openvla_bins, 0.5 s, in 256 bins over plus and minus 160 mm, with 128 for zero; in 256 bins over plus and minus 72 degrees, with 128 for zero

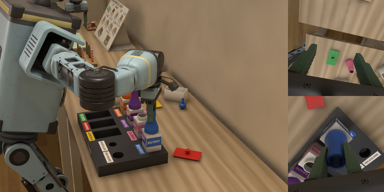R 27 71 1374, 1 90 43, -27 42 -87, 28. L -344 -366 2020, 0 90 43, 95 -14 29, 71. Base. Camera 829, -1 -90 -43

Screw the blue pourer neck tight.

128 128 128 128 220 172 54 128 128 128 128 128 128 164 128 128 128
